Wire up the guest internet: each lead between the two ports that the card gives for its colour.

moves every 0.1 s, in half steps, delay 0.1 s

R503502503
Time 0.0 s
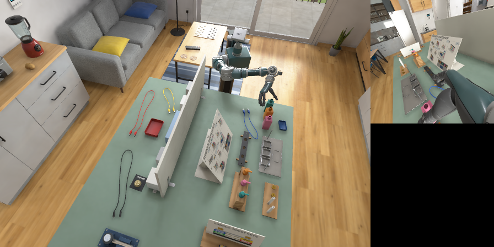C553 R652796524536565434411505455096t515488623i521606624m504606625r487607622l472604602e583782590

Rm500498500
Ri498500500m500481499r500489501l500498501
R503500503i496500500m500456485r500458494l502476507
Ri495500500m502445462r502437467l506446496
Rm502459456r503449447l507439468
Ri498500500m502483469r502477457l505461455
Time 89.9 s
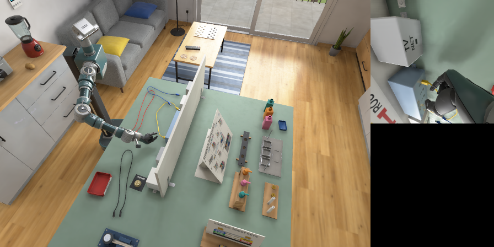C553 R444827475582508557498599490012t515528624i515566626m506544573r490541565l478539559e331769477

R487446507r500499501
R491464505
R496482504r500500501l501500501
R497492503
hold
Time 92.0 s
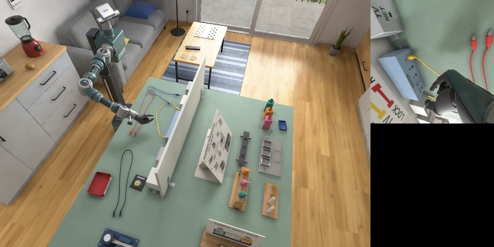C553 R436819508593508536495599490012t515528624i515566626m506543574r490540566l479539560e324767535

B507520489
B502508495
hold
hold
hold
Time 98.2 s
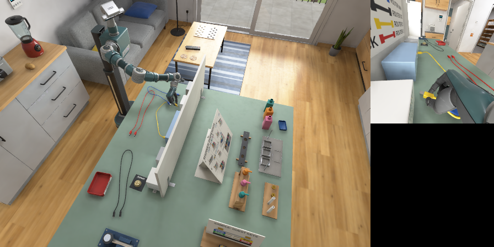C553 R475842563530584456433485427001t515534624i516557625m506543571r490540564l479539557e409777575

R455420520t502516494i503484494m500500497r500500497l501500498
R465440516t502518494i503482493m500500497r500500497l500500498
R477462510t503520492i503480491m500500497r500500497l500500498e494450497
R488482505t503518494i503482493m500500497l500500498
Rt503516495i503484494m500500497r500501497l500501498
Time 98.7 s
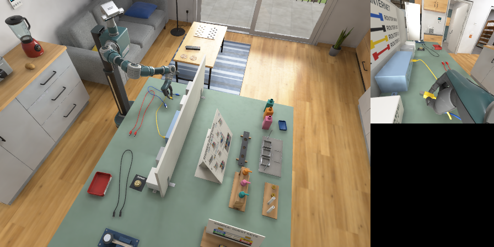C553 R467827566530584455433485427001t515534624i516556625m507544567r491540559l479539554e405761569

Rt502513496i501486495m500500497l500501498
Rt502509497i498490496
Rm500501498r499501499l500501499
hold
Rt502511497i501491497r499502499l500501499
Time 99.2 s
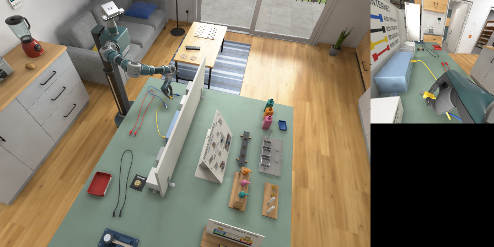C553 R466827566529585455433485427002t516533624i516556625m507544563r490541557l479541551e405759570

B500497500
B500492500
B500485500
B500479500
B500474500
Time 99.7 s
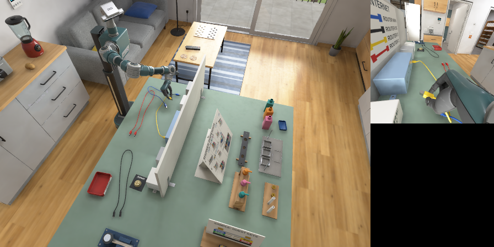C553 R466827563529584455433485428002t516534624i516557625m507545563r490543556l478542551e404759567

B500469500
B500464500
B500459500
B500454500
B500451500
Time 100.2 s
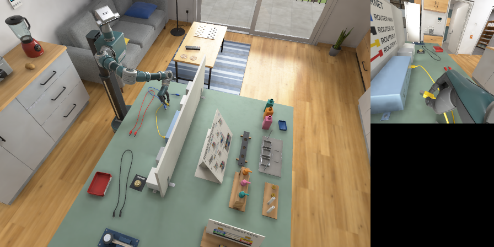C553 R460827544529584455433485427002t517534624i516557625m507545563r490543556l478542551e398759547

B499448500
B499446499
B500443499
B500441499
B500440500
